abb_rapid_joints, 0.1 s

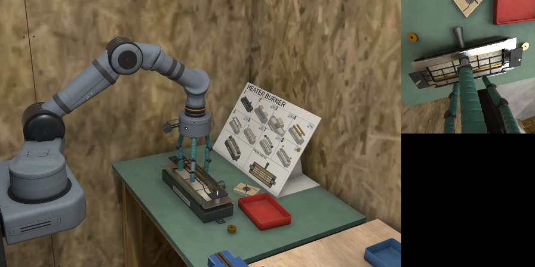R joints -71 79 45 78 -18 67 -56, 548 89 100, 0 0 -100, 49 -87 0, 81. Torso joints 797. Base. Camera -110 -1090 826, 46 79 -40, 87 -49 3
MoveAbsJ [-71.1,78.9,45.0,77.8,-18.4,67.4,-55.9], vmax, fine, tool0;
g_MoveTo 80.8;
Set_torso [796.8];
Set_base [0.0,0.0,0.0];

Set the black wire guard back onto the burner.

MoveAbsJ [-71.2,78.9,45.0,77.9,-18.4,67.3,-55.9], vmax, fine, tool0;
g_MoveTo 87.4;
